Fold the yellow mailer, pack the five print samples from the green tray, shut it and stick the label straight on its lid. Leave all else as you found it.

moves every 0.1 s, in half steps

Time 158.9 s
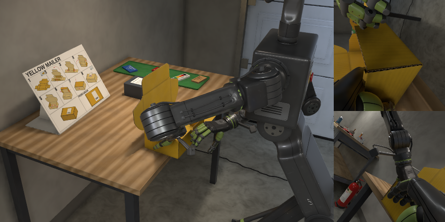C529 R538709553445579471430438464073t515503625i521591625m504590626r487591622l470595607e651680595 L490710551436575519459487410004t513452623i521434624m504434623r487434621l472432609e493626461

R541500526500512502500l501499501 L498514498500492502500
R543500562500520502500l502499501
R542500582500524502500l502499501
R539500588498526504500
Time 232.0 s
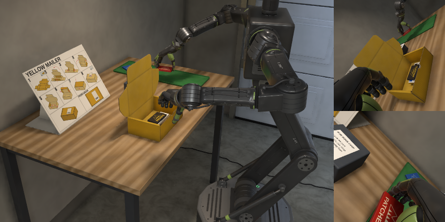C529 R500691721500600500404499528079t515501624i521596626m504596625r488596622l473592608e589623750 L505665541476593528523533409060t515491625i521416625m504416625r487415622l473413609e590619488

R521486407498478500500
R521486407498478500500
R523486407500478500500e476500493
R523486407500476500500
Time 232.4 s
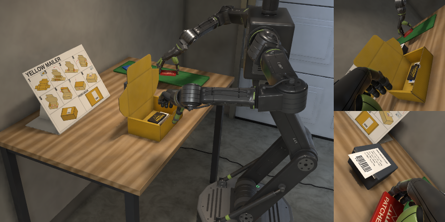C529 R504688701499600500401499511079t515501624i521596626m504596625r488596622l473592608e585624749 L505665541476593528523533409060t515491625i521416625m504416625r487415622l473413609e590619488

R521486407498476500500
R523488409498478498500
R523486409500478500500
R523486407500478500500
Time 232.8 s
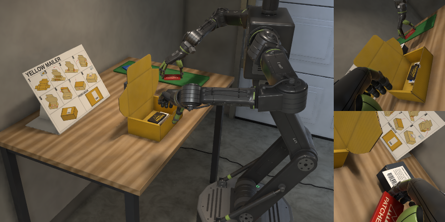C529 R509686680500600500400500494079t515501624i521596626m504596625r488596622l473592608e578627745 L505665541476593528523533409060t515491625i521416625m504416625r487415622l473413609e590619488

R523486407498478500500e449508471
R521486409498478500500e446504467
R517486409500476500500
R511488408500474500500
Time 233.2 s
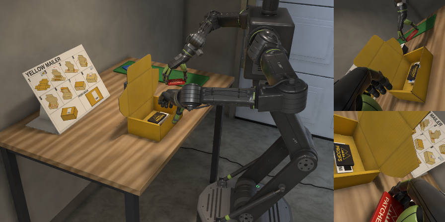C529 R512683659500600500403500476079t515501624i521596626m504596625r488596622l473592608e566629738 L505665541476593528523533409060t515491625i521416625m504416625r487415622l473413609e590619488

R499490412498470500500
R486494415498466500500
R476496425500464500500e448492453
R470498432500464500500e454486458
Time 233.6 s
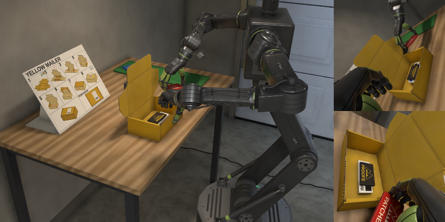C529 R508683641500600500412500452079t515501624i521596626m504596625r488596622l473592608e553629727 L505665541476593528523533409060t515491625i521416625m504416625r487415622l473413609e590619488

R467498438498464502500
R465498438498464502500
R465500438498464500500
R465500438498464500500
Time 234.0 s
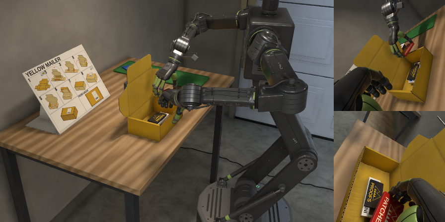C529 R500683626501600500429500429079t515501624i521596626m504596625r488596622l473592608e545627717 L505665541476593528523533409060t515491625i521416625m504416625r487415622l473413609e590619488

R463500438500464502500
R465506440500466502500m499493500r501497500
R471530446498472500500
R478556457498480500500
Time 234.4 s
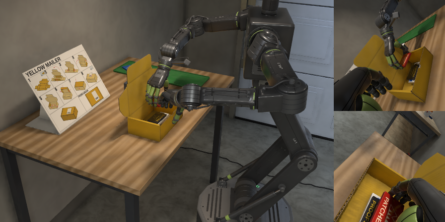C529 R492688613501600500448500415079t515501624i521596626m503596625r488595622l473592608e538628703 L505665541476593528523533409060t515491625i521416625m504416625r487415622l473413609e590619488

R487564473500490502500e494532458
R497558488e499526474
R500548498
R502538502
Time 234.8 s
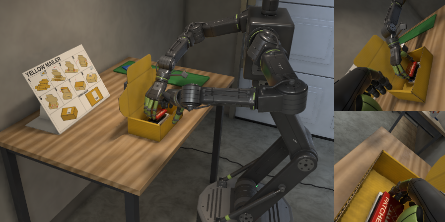C529 R490701611500600500450500413079t515501624i521596626m503596625r488595622l473592608e537634696 L505665541476593528523533409060t515491625i521416625m504416625r487415622l473413609e590619488

R504520502
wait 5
R502496502
hold
hold
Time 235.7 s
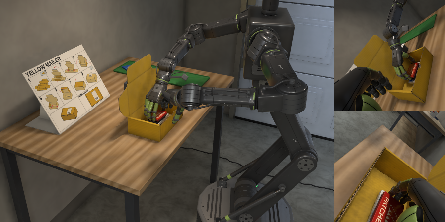C529 R491702611500600500450500414079t515501624i521596626m503596625r488595622l473592608e538636696 L505665541476593528523533409060t515491625i521416625m504416625r487415622l473413609e590619488

hold
Rt500509501i500496501m500496501r500498500
R502496502t500501500i500499500m500499500r500500501
R502494502t500498500i500502500m500502500r500502500l500502499
R502490502t500496500i500504500m500504499r500505500l500504498
